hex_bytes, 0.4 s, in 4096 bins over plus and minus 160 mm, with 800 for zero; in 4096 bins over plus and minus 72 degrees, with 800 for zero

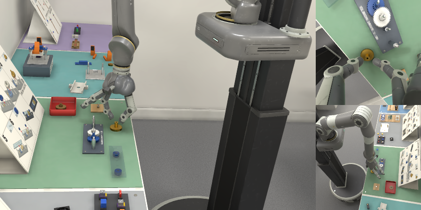R -86 685 1325, -4 100 2, -90 -5 43, 23, tips 0 -25 176, 30 124 158, 0 22 177, -30 124 158. Camera 1502, 4 43 90, 100 -10 0

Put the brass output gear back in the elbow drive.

80B7F58E2800800800ECC8008657FB80080080080078D802800800800
